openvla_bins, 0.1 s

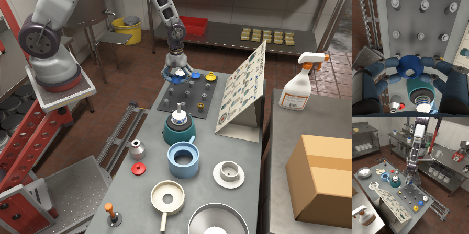R 7 -172 1146, 3 70 71, 98 12 -16, 39, tips 19 -28 131, 18 27 131, -18 26 130, -18 -28 130. Base. Camera 1625, -3 -70 -71

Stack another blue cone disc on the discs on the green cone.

128 135 110 128 128 128 49 128 128 128 128 128 128 128 128 128 128 128 128 128 128 128
